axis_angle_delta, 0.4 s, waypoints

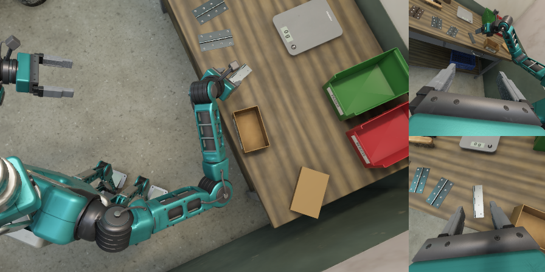R 579 -345 114, 58 -21 -79, -33 -94 1, 58. L 366 65 271, 35 -79 -50, -78 -54 32, 94. Camera 228 -395 1106, 14 6 -99, 36 -93 0

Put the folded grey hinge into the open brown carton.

right position: 5.1 -1.9 -9.0; rotation: 0.30 0.42 -0.86 7.8
left position: 0.0 0.0 0.0
